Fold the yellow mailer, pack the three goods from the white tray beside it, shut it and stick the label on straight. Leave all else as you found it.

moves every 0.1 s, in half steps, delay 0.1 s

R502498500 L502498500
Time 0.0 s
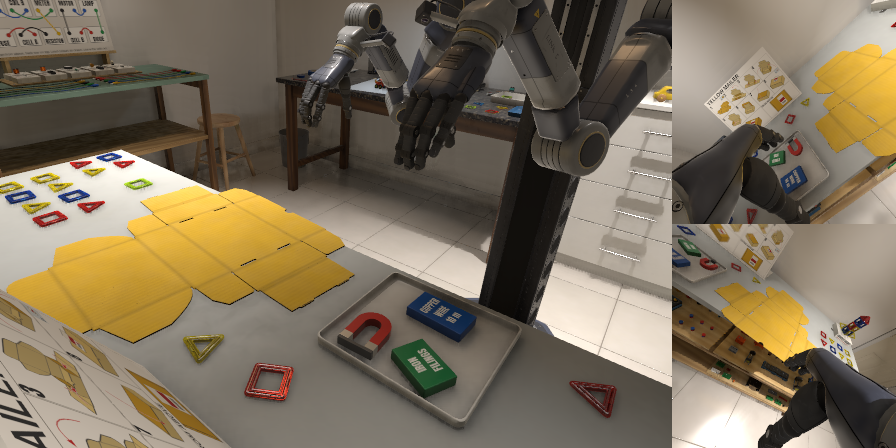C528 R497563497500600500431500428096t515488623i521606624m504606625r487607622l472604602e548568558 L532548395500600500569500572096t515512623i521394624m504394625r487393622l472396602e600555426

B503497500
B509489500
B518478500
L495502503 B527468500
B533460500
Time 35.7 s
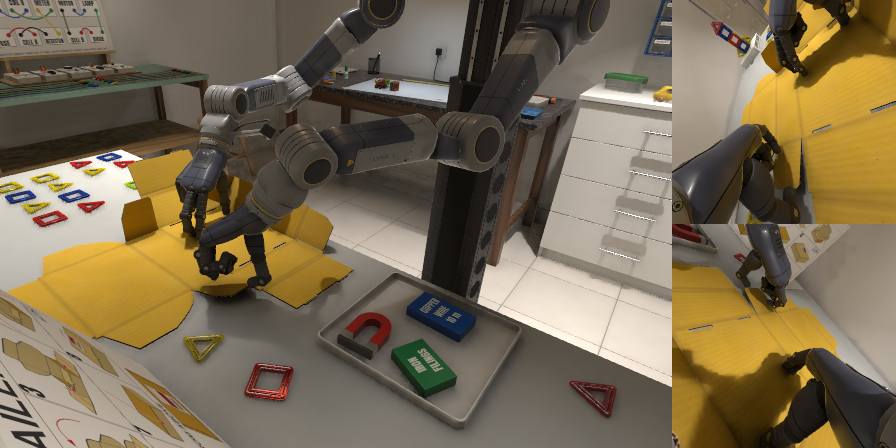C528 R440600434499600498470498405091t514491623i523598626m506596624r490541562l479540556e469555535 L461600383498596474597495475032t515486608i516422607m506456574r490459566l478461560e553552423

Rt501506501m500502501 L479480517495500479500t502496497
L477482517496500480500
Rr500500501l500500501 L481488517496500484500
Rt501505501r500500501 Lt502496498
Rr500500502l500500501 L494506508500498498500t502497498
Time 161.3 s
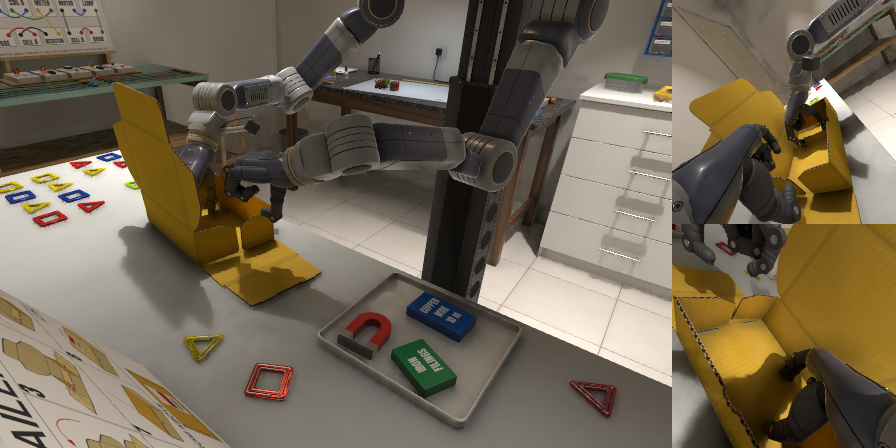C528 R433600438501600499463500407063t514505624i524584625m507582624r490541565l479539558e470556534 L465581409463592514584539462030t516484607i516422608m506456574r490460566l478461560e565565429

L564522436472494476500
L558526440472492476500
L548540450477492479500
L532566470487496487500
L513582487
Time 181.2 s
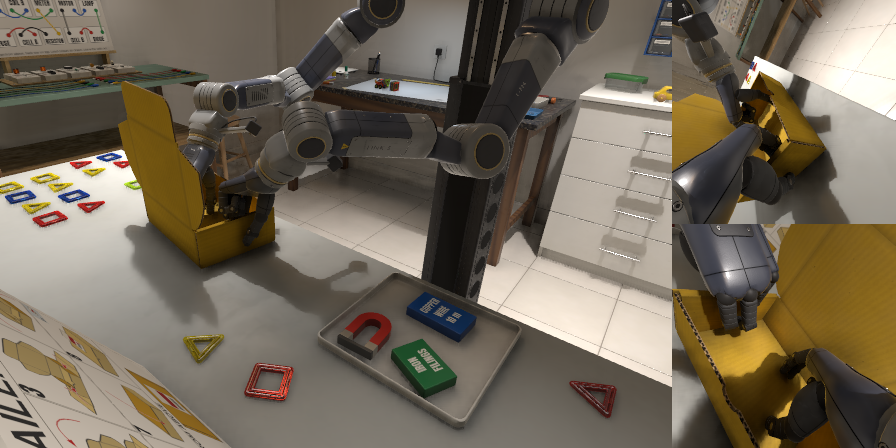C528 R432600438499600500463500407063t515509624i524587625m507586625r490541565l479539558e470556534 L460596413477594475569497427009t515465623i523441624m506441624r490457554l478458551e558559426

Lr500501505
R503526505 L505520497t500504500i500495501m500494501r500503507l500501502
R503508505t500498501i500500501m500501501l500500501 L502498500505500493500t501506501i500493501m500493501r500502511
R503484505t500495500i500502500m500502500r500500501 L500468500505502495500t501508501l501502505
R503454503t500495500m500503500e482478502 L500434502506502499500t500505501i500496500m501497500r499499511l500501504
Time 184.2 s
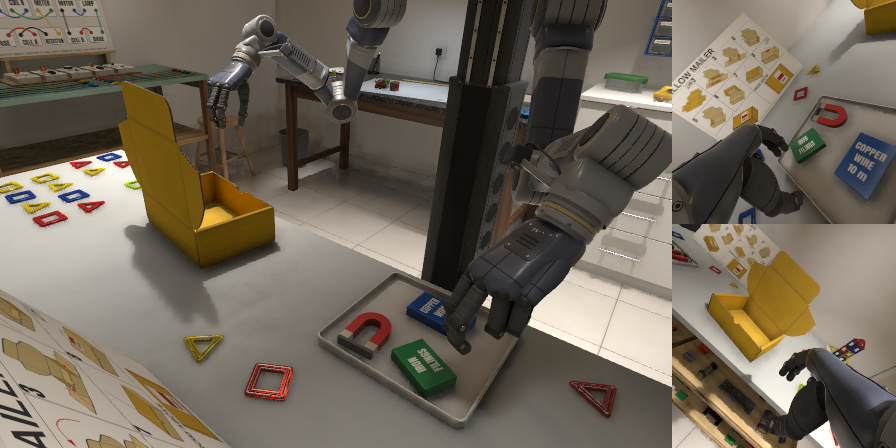C528 R438568500492599485453483413057t515511624i523582625m506583625r490540566l479539559e504568563 L543584343498600499590502544059t515490624i524416625m506416625r490460566l479461560e588567418

hold
hold
R501498504 L503498503
hold
L503498503
R502500502
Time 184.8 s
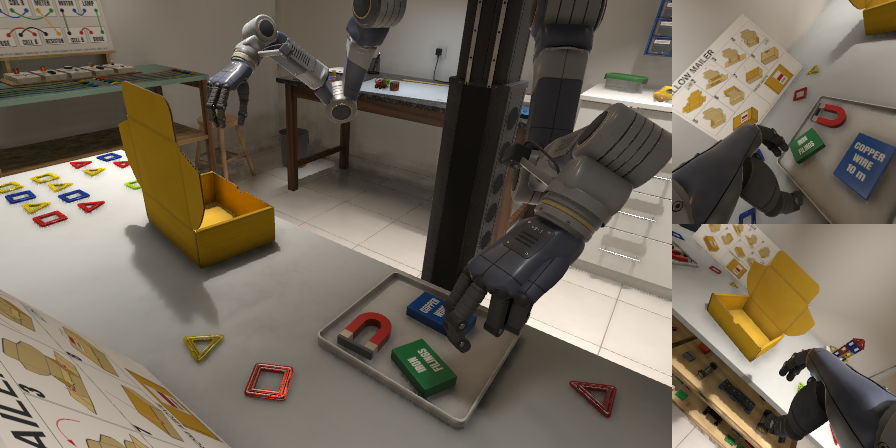C528 R438568500492599485453483413057t515511624i523582625m506583625r490540566l479539559e504568563 L543584343499600499590502544059t515490624i524416625m506416625r490460566l479461560e588567418

hold
hold
B503494500
B511483500
B518472500
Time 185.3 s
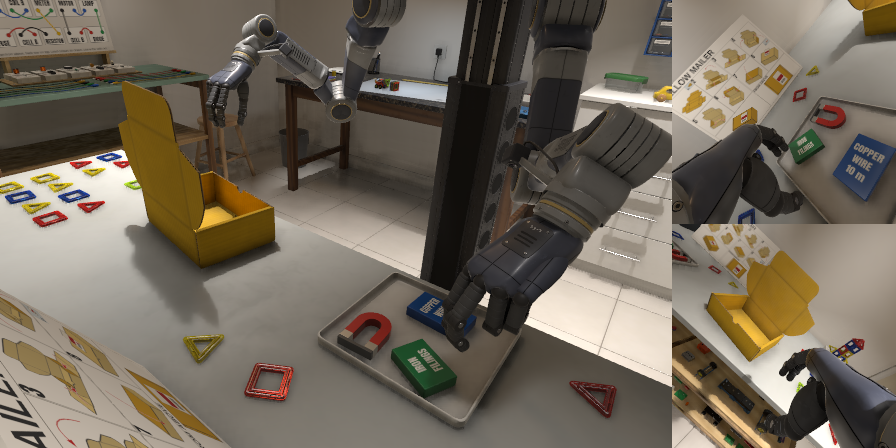C528 R437567500491599485453483413057t515511624i523582625m506583625r490540566l479539559e503568563 L543584344498600499590502544059t515490624i524416625m506416625r490460566l479461560e587567418

L490498502500500498500 B520468500
L493498504 B516473499
B508486499
hold
hold
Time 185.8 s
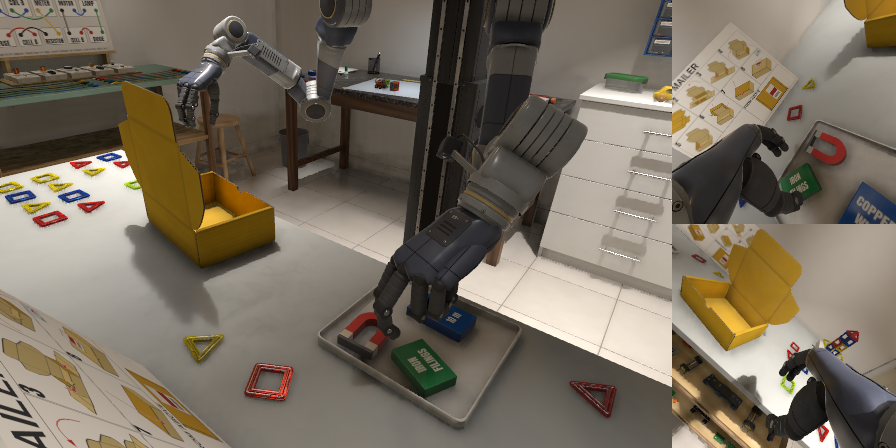C528 R419569504493599485452483414057t515511624i523582625m506583625r490540566l479539559e487568567 L525584348500600499590501544059t515490624i524416625m506416625r490460566l479461560e572567422

hold
hold
hold
hold
hold
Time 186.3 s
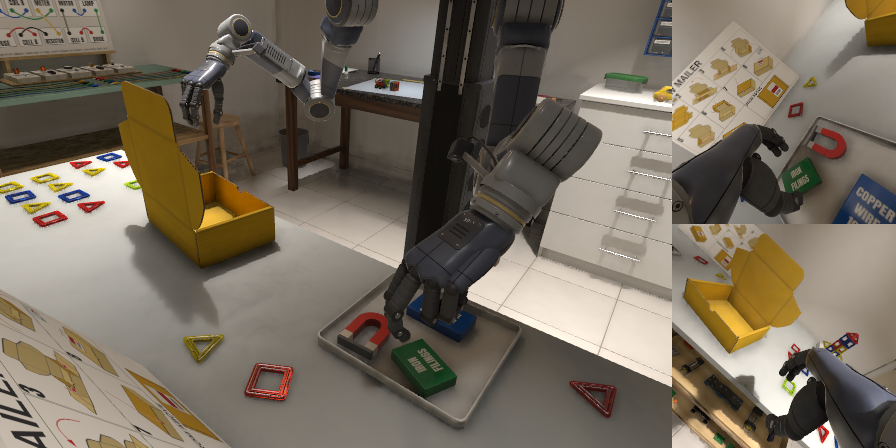C528 R421568504492599485453483414057t515511624i523582625m506583625r490540566l479539559e488568567 L527584347499600499590501544059t515490624i524416625m506416625r490460566l479461560e572567422

hold
hold
L500526498
L498550498
L498552500500498500500
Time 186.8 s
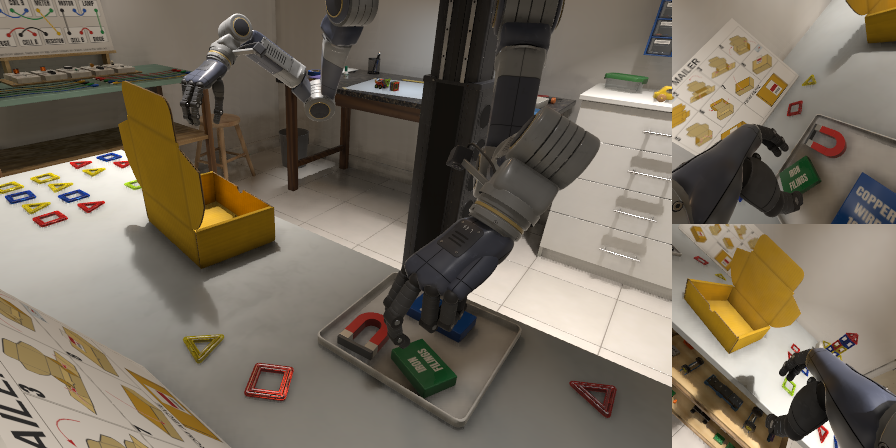C528 R422568504492599485453483414057t515511624i523582625m506583625r490540566l479539559e488568567 L527588347499600499590501544059t515490624i524416625m506416625r490460566l479461560e573567422

L500542500
L502536500
L502530502
L500518502
hold
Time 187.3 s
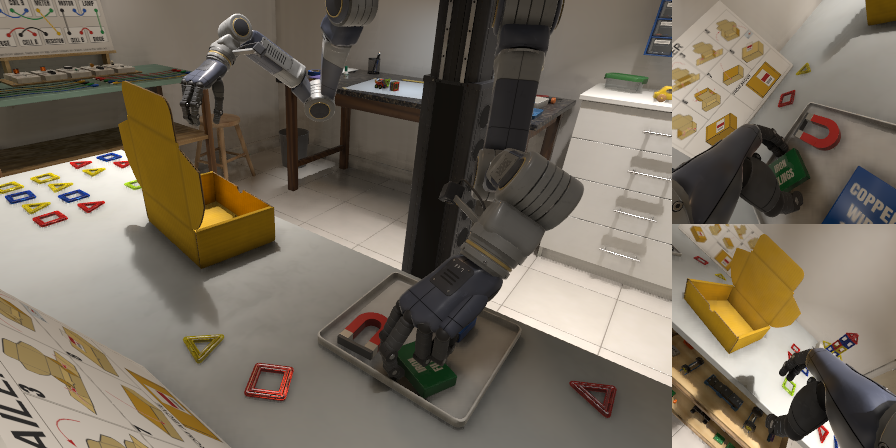C528 R422568504492599485453483414057t515511624i523582625m506583625r490540566l479539559e488568567 L527599346499600499589501545059t515490624i524416625m506416625r490460566l479461560e573569426

hold
Lt500496500i500504500m500504500
Lt500488500i500512500m500512500
Lt500488500i500512500m500512500
Lt500496500i500502500m500502500
Lt501484497i499505499m500505498r500500498l500500498
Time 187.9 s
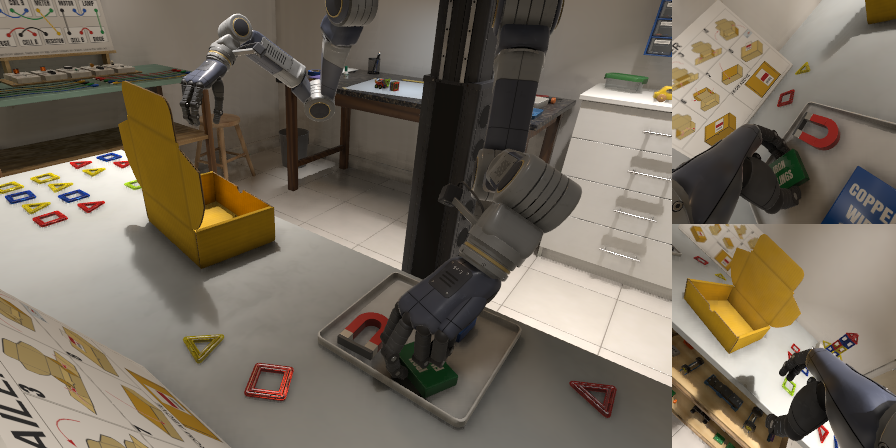C528 R422568504492599485453483414057t515511624i523582625m506583625r490540566l479539559e488568567 L527599346499600499589501545044t515484625i524424625m506424626r490460566l479461560e573570426

Lt502470492i499512497m500512495r500500497
L502496500t503463488i498518496m499518494l501500497
L502476500r500500497
L502454502t503463487i498521495m499520493r500500497l501499497
L502434502r500500497
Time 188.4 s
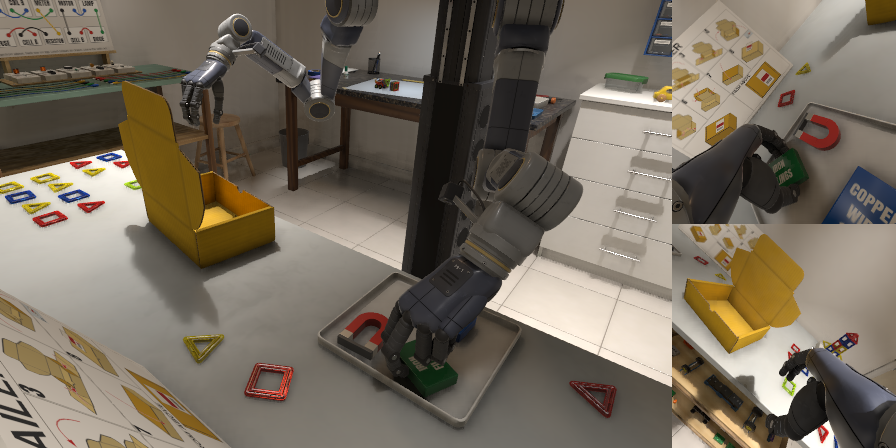C528 R422568504492599485453483414057t515511624i523582625m506583625r490540566l479539559e488568567 L527597346499600499589501545042t515481624i523424625m506424625r490460563l479461557e573569425

L500428502t503464488r500500497l500500498
L500454502t503466489i499519496m500519494r500500497l500500498
Lt502468490i499518496m500518495l500500498
L502498502t502470491i499517497m500516495r500499497l500499498
Lt502472492i499516497m499516496
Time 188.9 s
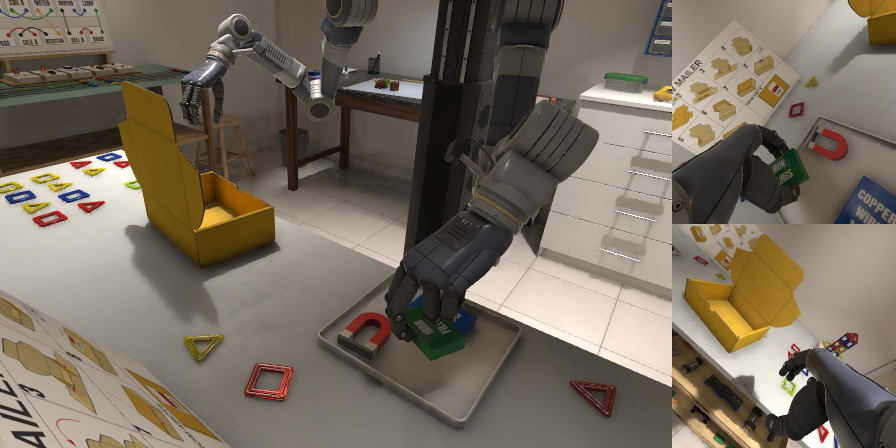C528 R422568504492599485453483414057t515511624i523582625m506583625r490540566l479539559e488568567 L527585346499600499589501545042t515481624i524424625m506424625r490460559l479460553e572567422

L497494505t502474493i499515497m499515496l500499499
L475472526500498502500t502475493i498514497m499514496r499499499l500499499
L452452550500496500500t502475494
L438456563500494500500i499513498r499498499
L431470569500494500500t502473493i499515497m500515496
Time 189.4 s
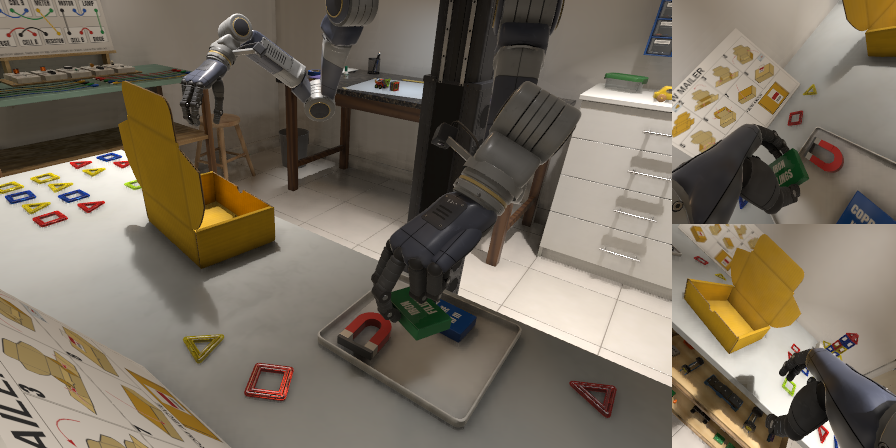C528 R422568504492599485453483414057t515511624i523582625m506583625r490540566l479539559e488568567 L521579352499600499589502546042t515481624i523424625m506424625r490459557l478459551e570567423

L430486571500494500500t502471492
L430496573500494500500
L429498575500494500500
L426498574500494500500
L428498574500494502500
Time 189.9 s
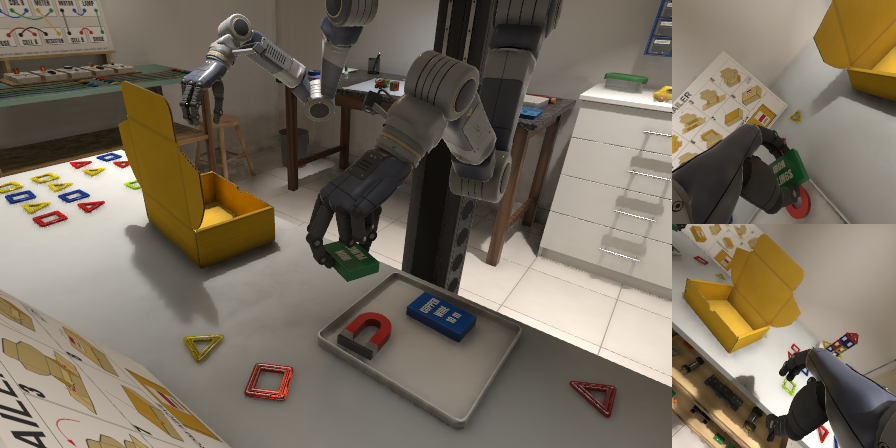C528 R422568504492599485453483414057t515511624i523582625m506583625r490540566l479539559e488568567 L501575372499600499586502552042t515482624i524425625m507424625r490457556l478458551e565570431

L428498574500496502500
L428498574500496500500
L428498574500494500500
L428498574500494500500
L428498574500494500500
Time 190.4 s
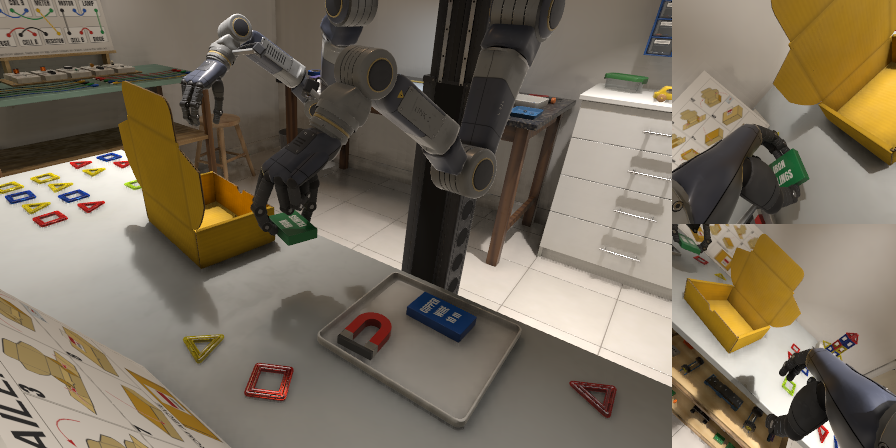C528 R422568504492599485453483414057t515511624i523582625m506583625r490540566l479539559e488568567 L481575392499600499583502556042t515482624i524425625m507424625r490457556l478458551e559570436

L430498573500494502500
L430498573500494502500
L430500573500494500500
L430498573500494500500
L430498573500494502500
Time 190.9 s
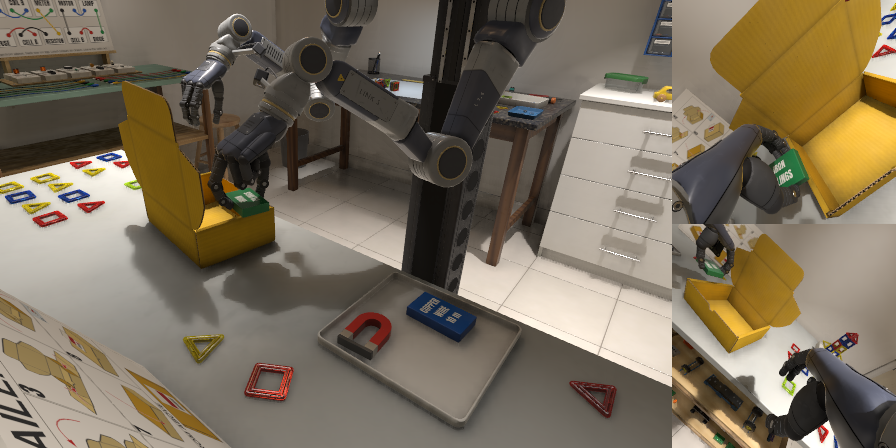C528 R422568504492599485453483414057t515511624i523582625m506583625r490540566l479539559e488568567 L460575413499600499579502561042t515482624i524425625m507424625r490457556l478458551e547566439

L428498574500494502500
L428498574500496500500
L430498573500496500500
L437506567500494502500
L447518557498494502500
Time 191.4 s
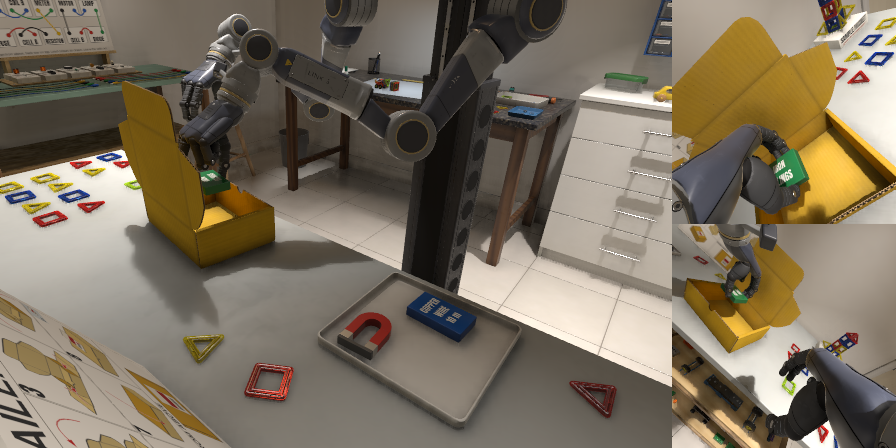C528 R422568504492599485453483414057t515511624i523582625m506583625r490540566l479539559e488568567 L439576433499600499576501565042t515482624i524425625m507424625r490457556l478458551e532556445

L467542536
L487562515
L499574504
L504574499
L504560499
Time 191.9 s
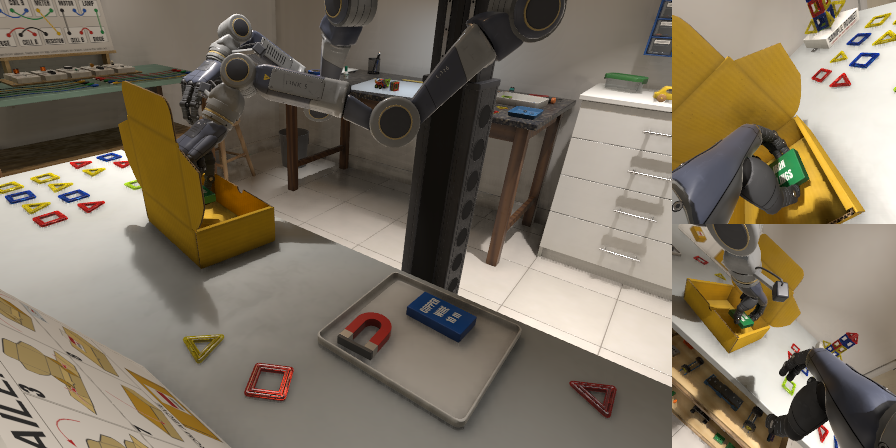C528 R422568504492599485453483414057t515511624i523582625m506583625r490540566l479539559e488568567 L430589442499600498574502567042t515482624i524425625m507424625r490457556l478458551e528554451

L502540502t502478495i499511498m499511497
L502522502t501492499i500504500m500504499
Lt500501500i500499500m500499500
Lt500502500i500498500m500498500
L504498499t500503500i500497500m500497500
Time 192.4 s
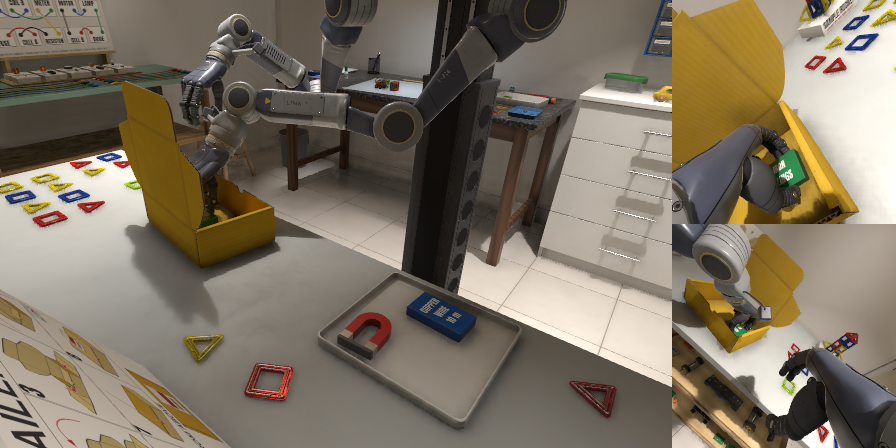C528 R422568504492599485453483414057t515511624i523582625m506583625r490540566l479539559e488568567 L430599442499600498574502567044t515483624i524424626m507424626r490457556l478459551e530555451

Lt500504500i500496500m500496500
Lt500506500i500494500m500494500r500500503l500500503
Lt500504500i500497500m500497500r500501504l500501503
Lt500502500r500502507l501502506
Lr500501504l500501503
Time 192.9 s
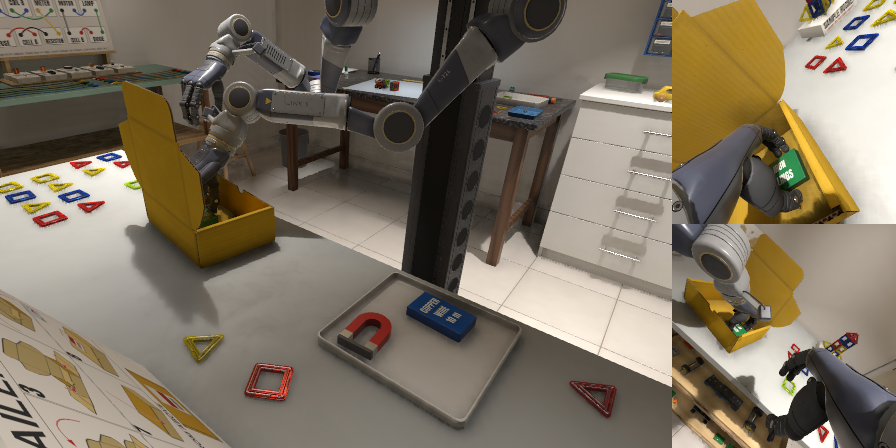C528 R422568504492599485453483414057t515511624i523582625m506583625r490540566l479539559e488568567 L431599442499600498574502567057t515489624i524418625m507417626r490458559l478459553e530556451

Lt500499500r500499503l500500503
Lr500500502l500500502
Lr500500502
hold
Lr500500501l501500501
Lr500501501
hold
Lr500501501l500501501
L504498499
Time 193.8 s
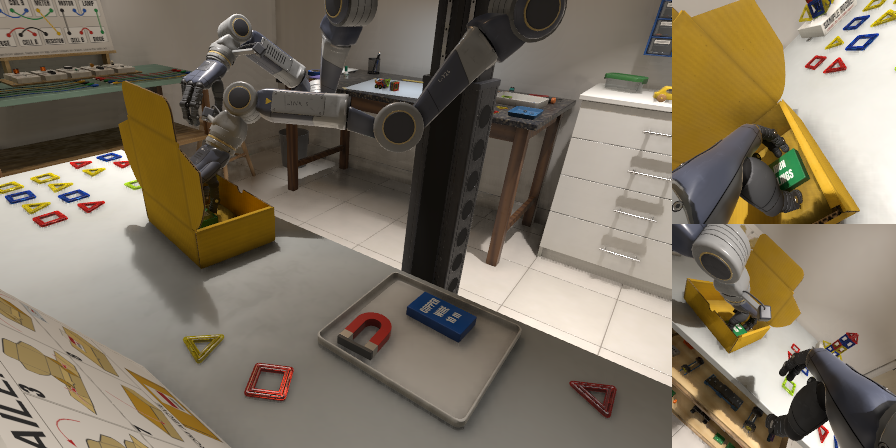C528 R422568504492599485453483414057t515511624i523582625m506583625r490540566l479539559e488568567 L431599442499600498574502567056t515489624i524418625m507418626r490460566l478461560e530556451

hold
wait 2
L502460500
L504422499
L506406499
L511412495t500503500i500497500m500497500
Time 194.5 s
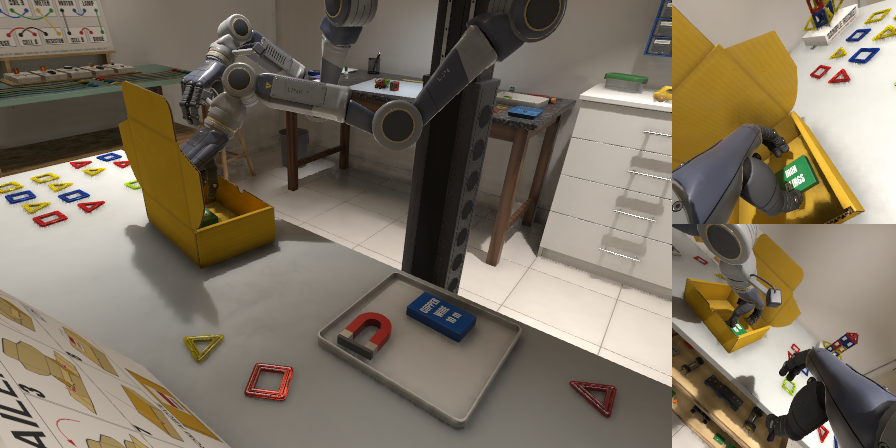C528 R422568504492599485453483414057t515511624i523582625m506583625r490540566l479539559e488568567 L431588442498600498574502567056t515489624i524418625m507418626r490460566l478461560e529555450

L532434478
L557464461500498500500i500497500
L575488450e544536470
L582498445502498498500
L585502442502498498500
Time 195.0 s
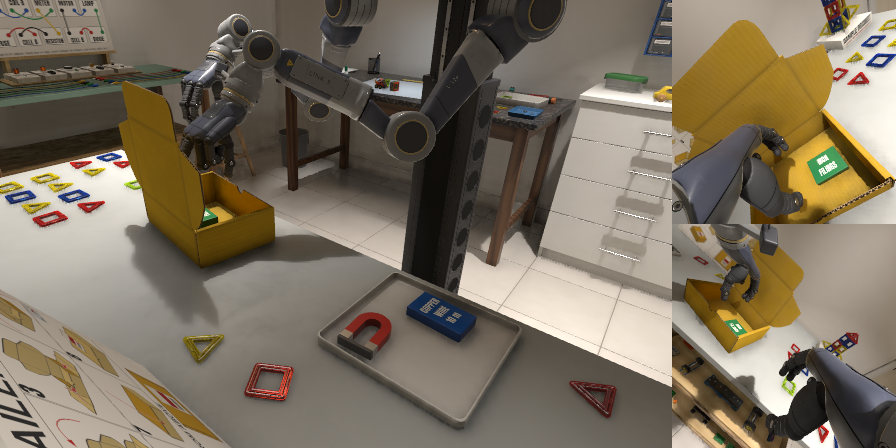C528 R422568504492599485453483414057t515511624i523582625m506583625r490540566l479539559e488568567 L444576433498600498573502568061t515491624i524415625m507415626r490460566l478461560e534558446

L585502442500498500500
L585500442500498500500
L585500442500498498500
L586500444500498498500
L586502444500496498500
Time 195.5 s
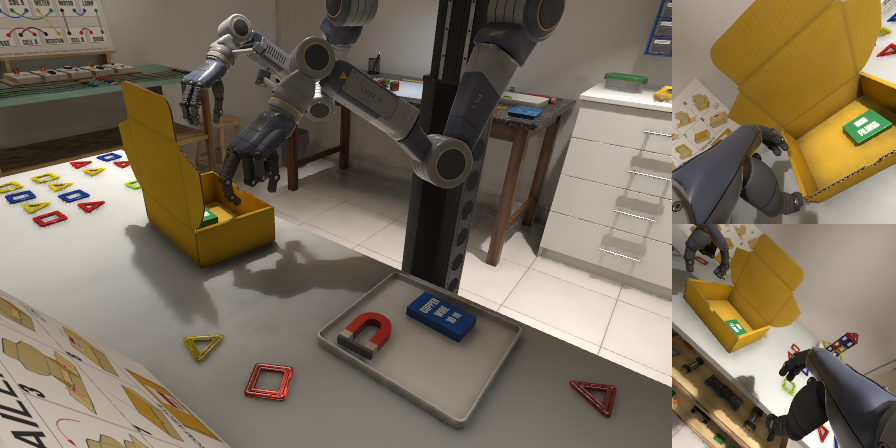C528 R422568504492599485453483414057t515511624i523582625m506583625r490540566l479539559e488568567 L467576416498600499572502569061t515491624i524415625m507415626r490460566l478461560e550568442

L583500442
L583500442500498500500
L585500442
L585500442500498500500
L583500442
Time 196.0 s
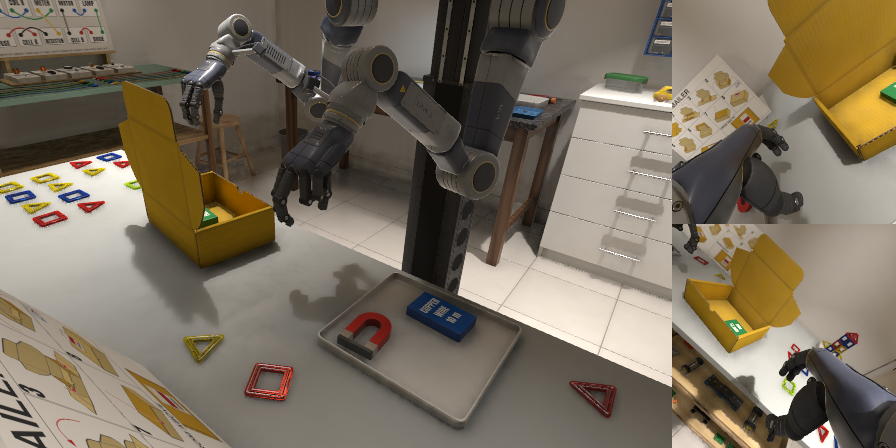C528 R422568504492599485453483414057t515511624i523582625m506583625r490540566l479539559e488568567 L490577400498600499570502571061t515491624i524415625m507415626r490460566l478461560e564574444

L583500442500498498500
L583500442
L584500444500498500500
L584500444500496500500
L584500444
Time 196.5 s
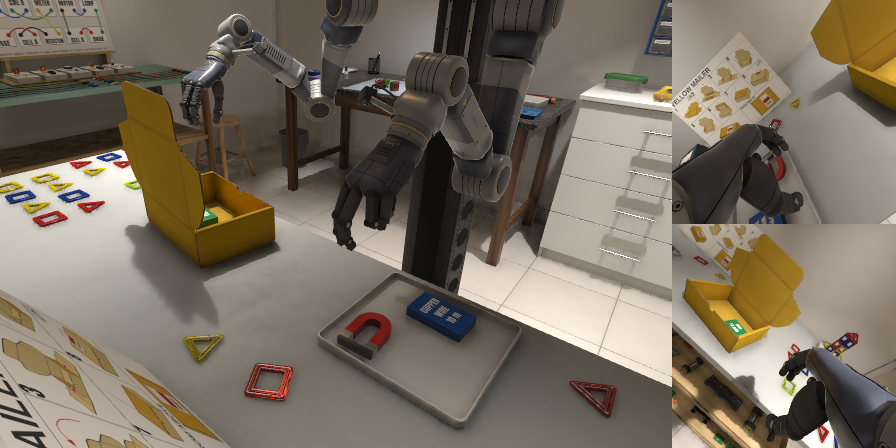C528 R422568504492599485453483414057t515511624i523582625m506583625r490540566l479539559e488568567 L513577384499600499569502572061t515491624i524415625m507415626r490460566l478461560e572576445

L584506444500498500500
L582516445500498500500
L577532450500498500500
L568542458500498500500
L543526474
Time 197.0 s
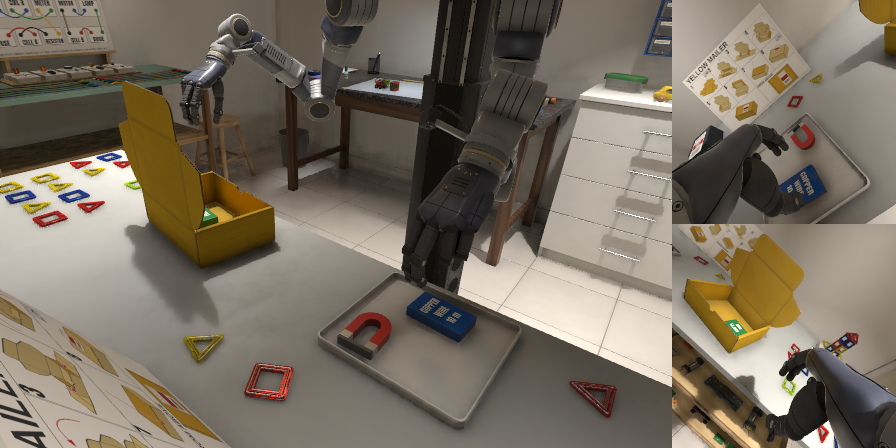C528 R422568504492599485453483414057t515511624i523582625m506583625r490540566l479539559e488568567 L535582369498600499568502574061t515491624i524415625m507415626r490460566l478461560e576577445

hold
L502500500
hold
L500500502
hold
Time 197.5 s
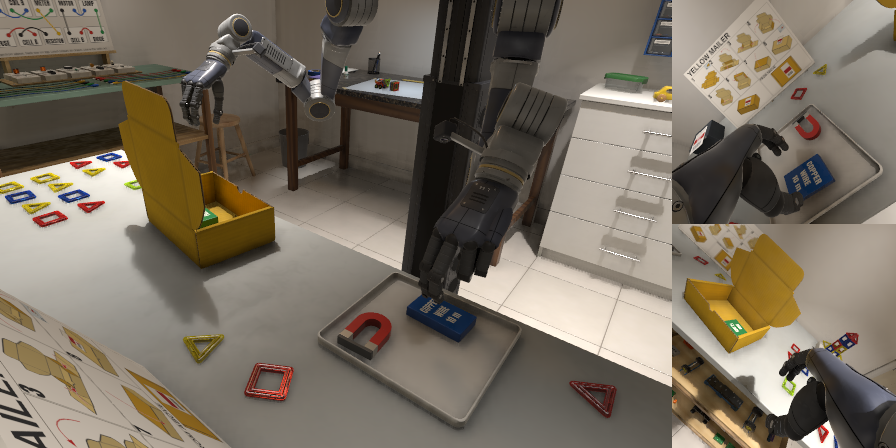C528 R422568504492599485453483414057t515511624i523582625m506583625r490540566l479539559e488568567 L539584367499600499567502574061t515491624i524415625m507415626r490460566l478461560e577577446

L500500502
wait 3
L500534502
L500568500
L502568500
L502550500
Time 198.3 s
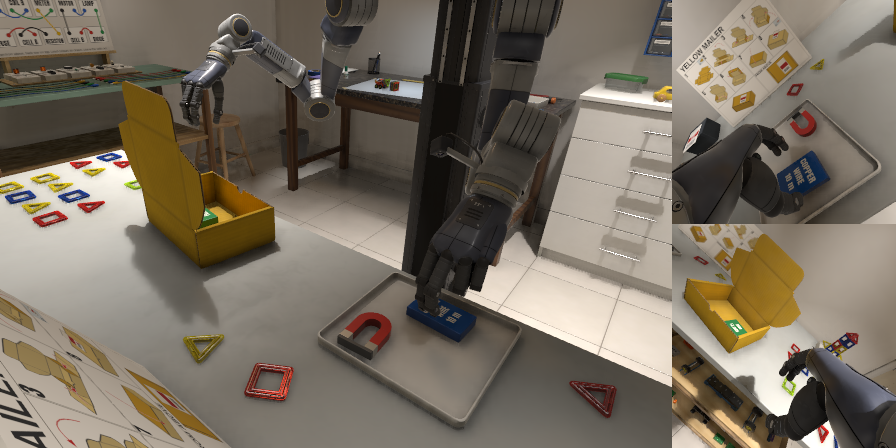C528 R422568504492599485453483414057t515511624i523582625m506583625r490540566l479539559e488568567 L538592367499600499567502574061t515491624i524415625m507415626r490460566l478461560e578578450

L502526502
hold
hold
Lt500495500i500504500m500504500
Lt500488500i500512500m500512500
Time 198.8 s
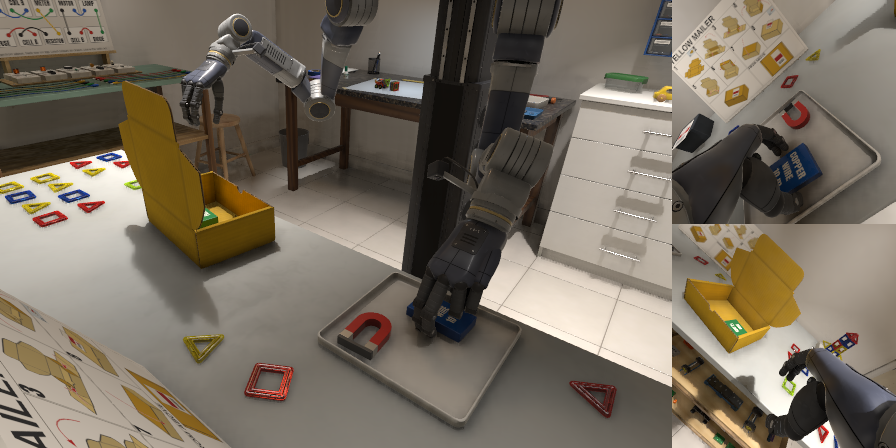C528 R422568504492599485453483414057t515511624i523582625m506583625r490540566l479539559e488568567 L538599367499600499567502574061t515491624i524415625m507415626r490460566l478461560e580578453

Lt500488500m500512500
Lt500496500i500502500m500502500
Lt501484497i499505499m499505498r500499498l501499498
Lt502469492i498512497m499512495r500500497
L500496500t503463488i498518496m499518494l501500497
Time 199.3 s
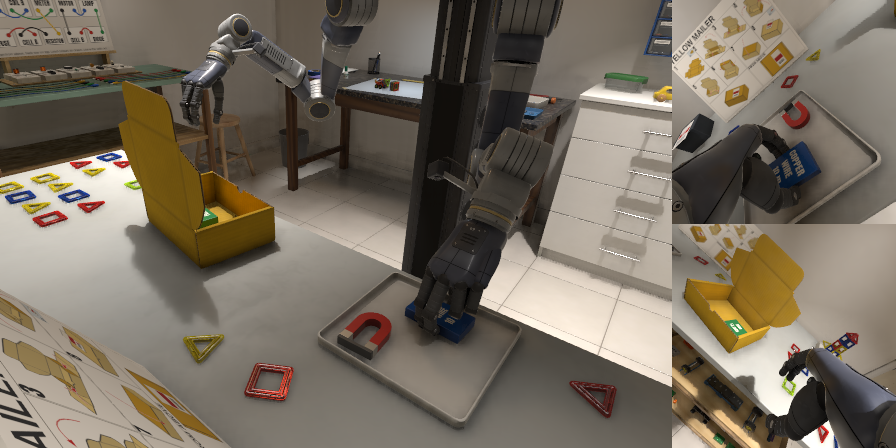C528 R422568504492599485453483414057t515511624i523582625m506583625r490540566l479539559e488568567 L538599367499600499567502574045t515483624i524422625m506422625r490460565l479461559e580578453

L500478500t503465489i499519496r500500497l501500497
L502456502t503463488i499521496m500520494r500500497
L502438502t503464488r500500497l500500498
L502430500t503466489i498519496m499519494r500500497l500500498
L502454500t503468490i498517496m499517495l500500498
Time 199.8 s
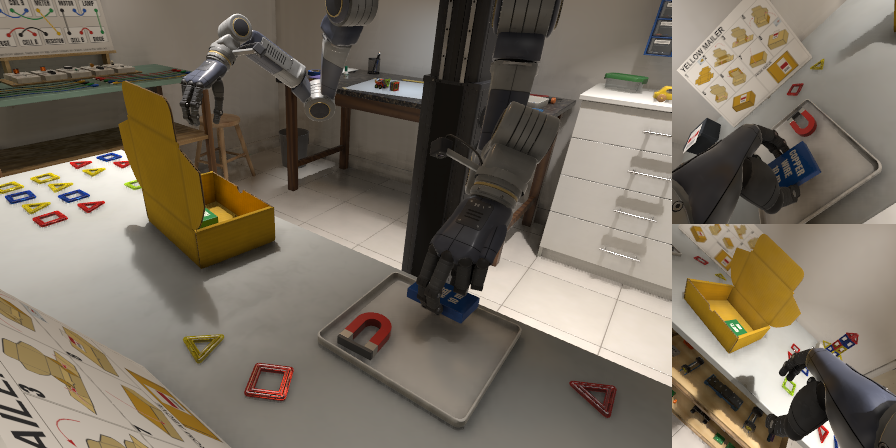C528 R422568504492599485453483414057t515511624i523582625m506583625r490540566l479539559e488568567 L538588367498600499567502574043t515482624i524423625m507423625r490460561l479461555e578578449

L502484502t502471492i498515497m499515496r500499497l500499498
Lt502473493i499514497m500514496l500499498
Lt502474494i499513498
L497496503t502475494m500513497r500499499l500499499
L471474519t502476494r500499499l500499499
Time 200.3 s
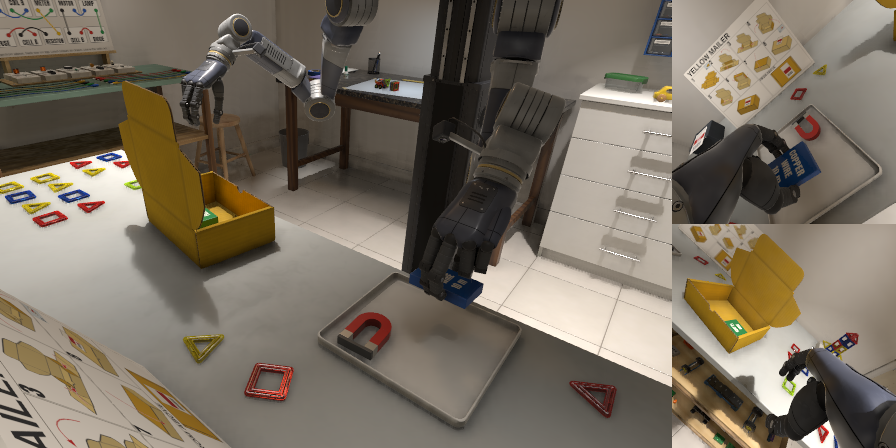C528 R422568504492599485453483414057t515511624i523582625m506583625r490540566l479539559e488568567 L538584367499600499567502574044t515482624i524423625m507423625r490459557l478459552e577577446

L445454537500502500500i499512498
L430456546t502475494i499513498r499499499
L425470550500502500500t502473493i498514497m499514496
L422484553500504500500t503472493i498515497m499515496r500499499
L418494553
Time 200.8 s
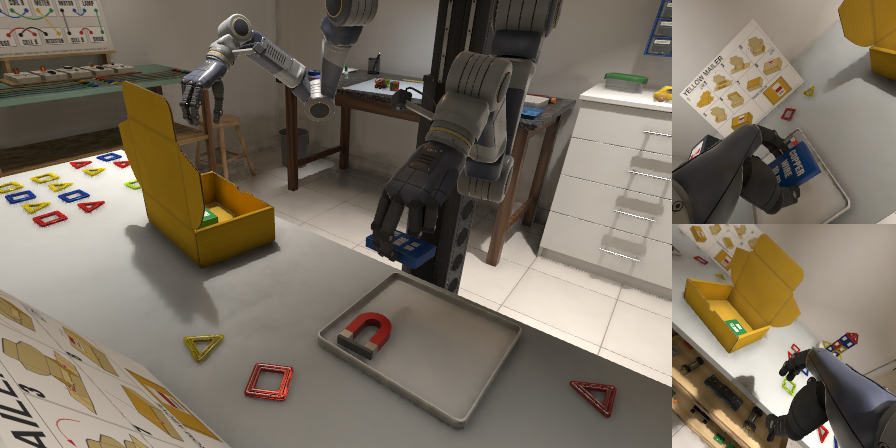C528 R422568504492599485453483414057t515511624i523582625m506583625r490540566l479539559e488568567 L521576378499600499569502573044t515482624i524423625m506423625r490458556l478458551e573576444

L416498554500502500500t503471493
L418500553
L418500553500502502500
L418498553500504502500
L418500553
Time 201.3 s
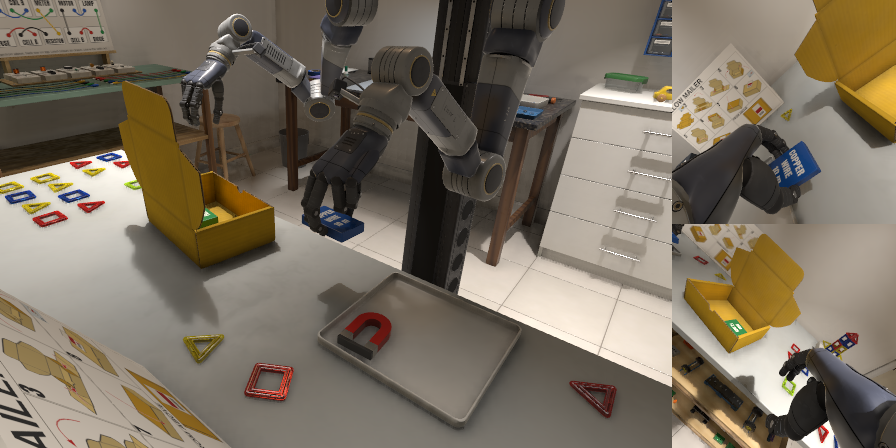C528 R422568504492599485453483414057t515511624i523582625m506583625r490540566l479539559e488568567 L497575393499600499570502571044t515482624i523423625m506423625r490457556l478459551e567575443

L417500551500502500500
L417498551500504502500t502472492m500514496
L418498553
L418498553500502500500
L418498553500502500500
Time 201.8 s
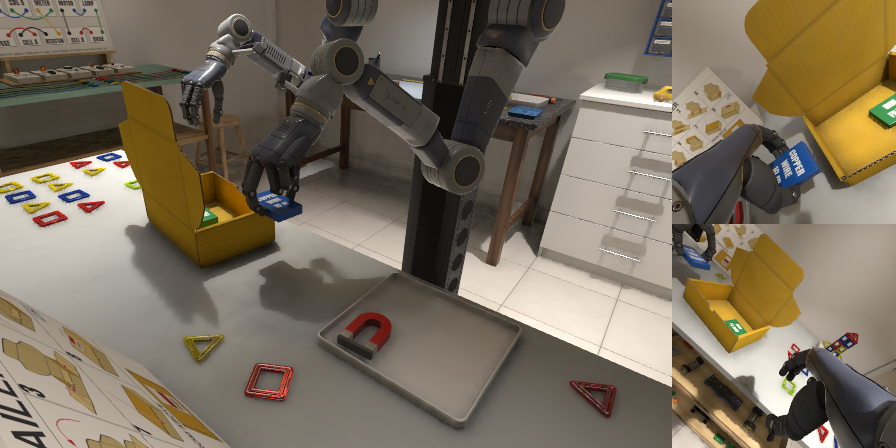C528 R422568504492599485453483414057t515511624i523582625m506583625r490540566l479539559e488568567 L473575408499600499572502569044t515482624i523423625m507423625r490457556l478459551e556571441

L418498553500504502500t502471492
L419500551
L430510544
L445522537498502502500
L466544524
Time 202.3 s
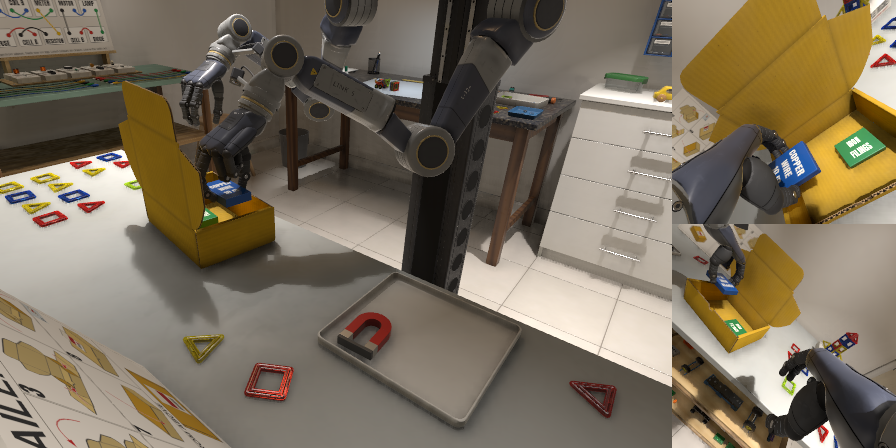C528 R422568504492599485453483414057t515511624i523582625m506583625r490540566l479539559e488568567 L451577421499600499573501568044t515482624i523423625m507423625r490457556l478459551e542563442

L486564511
L498574502
L504572499
L504558499500500500500
L504540499t501478495i499511498m499511497
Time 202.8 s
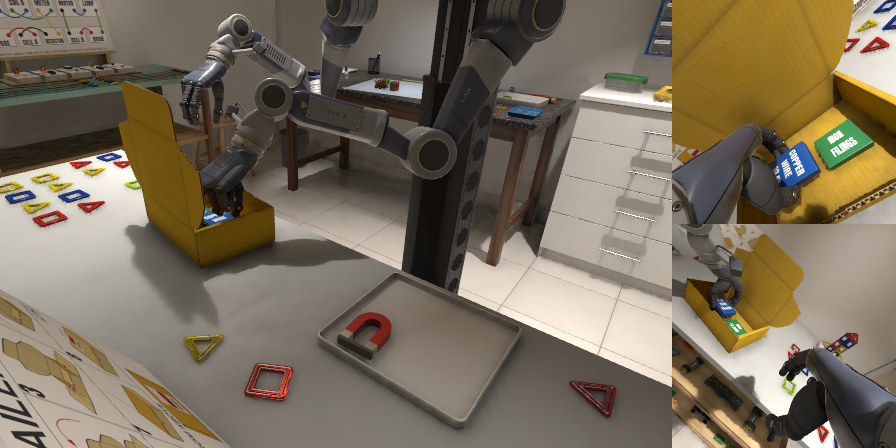C528 R422568504492599485453483414057t515511624i523582625m506583625r490540566l479539559e488568567 L447595424499600499574502567044t515482624i523423625m507423625r490457556l478459551e544565445

L504520499t500493499i500504499m500504499
Lt500501500i500499500m500499500
L502498500t500502500i500498500m500498500
Lt500502500i500496500m500497500
Lt500503500i500496500m500496500
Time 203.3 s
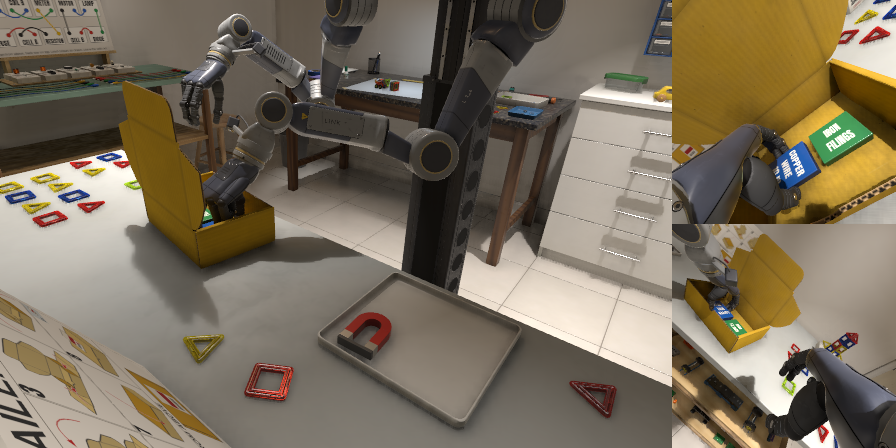C528 R422568504492599485453483414057t515511624i523582625m506583625r490540566l479539559e488568567 L447599424499600499574502567049t515485624i524421625m506421625r490457556l478459551e545566445

Lt500507500i500494500m500494500r500500503l500501501
Lt500505500i500497500m500497500r500501504l501502505
Lt500503500i500499500r500502507l500501504
Lr500501504l500501503
Lt500499500r500500504l500500502
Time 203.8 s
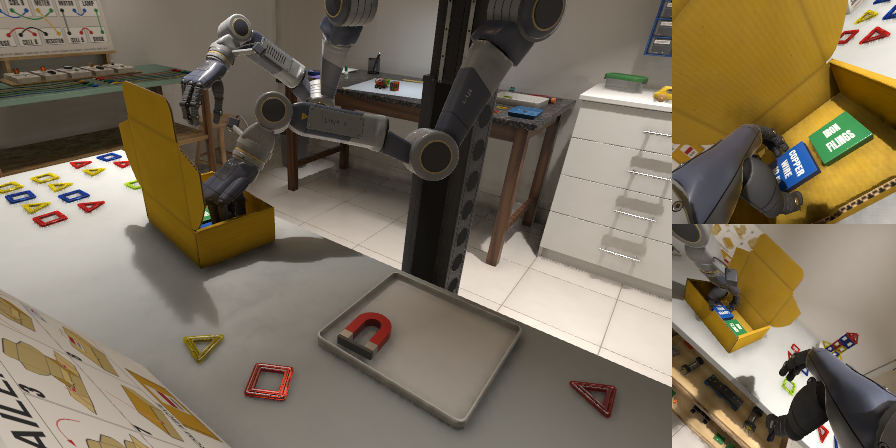C528 R422568504492599485453483414057t515511624i523582625m506583625r490540566l479539559e488568567 L447599424499600499574502567059t515491624i524416625m506416625r490459561l478460555e545566445

Lr500500502
Lr500500502l501500502
Lr500500502
Lr500500502l500500502
Ll500500502
Lr500501501
L504498499
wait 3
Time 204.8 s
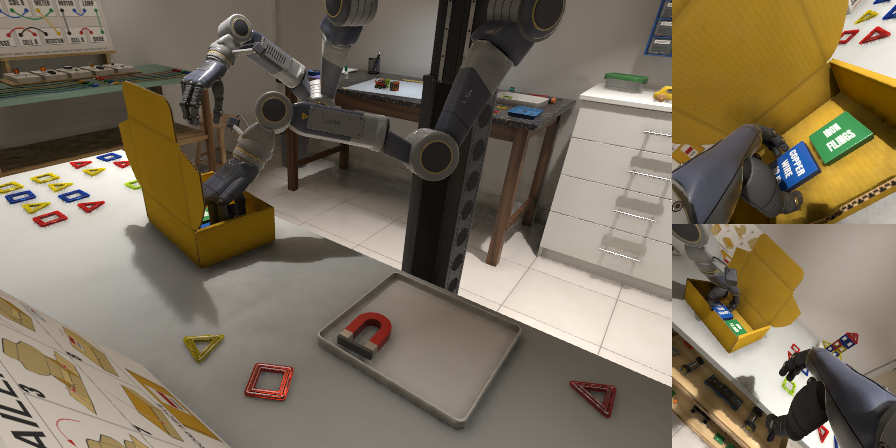C528 R422568504492599485453483414057t515511624i523582625m506583625r490540566l479539559e488568567 L448599423499600499574502567058t515490624i524416625m506417625r490460566l478460559e545566445

L502460500
L502422500e480484484
L504408499
L511412493500502500500t500495500i500505500m500504500
L529434475500514500500t500488500i500512500m500512500
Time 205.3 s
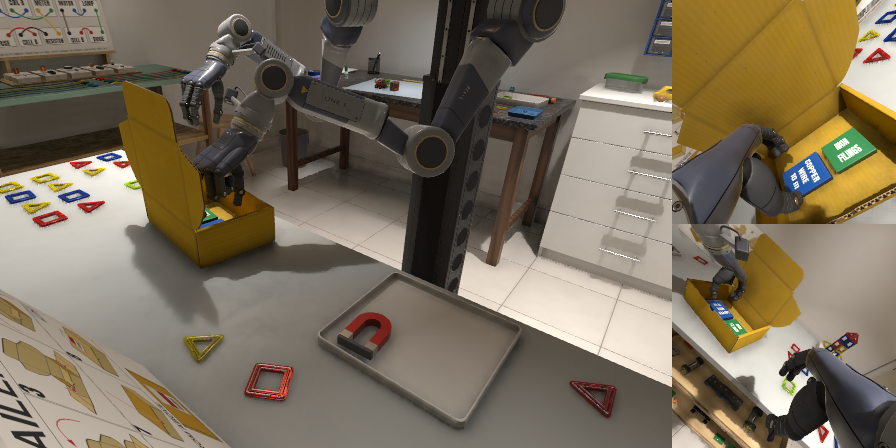C528 R422568504492599485453483414057t515511624i523582625m506583625r490540566l479539559e488568567 L448583423498600498574502567058t515490624i524416625m506417625r490460566l479460559e542564443

L549464454500526498500t500488500i500512500m500512500
L564488438502534498500t500489500i500511500m500511500
L570496429502538500500t500497500i500502500m500502500
L572500428500540502500t501485497i499507499m500507498r500500498l500500498
L572500428500540500500t500498500i500502500m500502500r499500500l500501500
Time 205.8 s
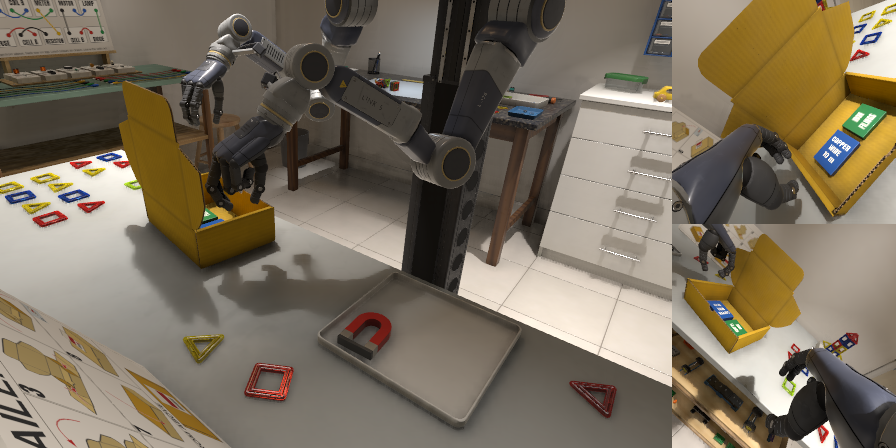C528 R422568504492599485453483414057t515511624i523582625m506583625r490540566l479539559e488568567 L463576408498600499590502544031t515476624i524430625m506430625r490460566l479460559e550566437

L572500428500540500500t501490498i500506499m500507498r500500499l500500499
L572500428500540500500t499505501i501498500m500499500r500500501l501500501
L574500428500540500500i500499501m500499501
L572500428500540500500i500498501
L572500428500540500500
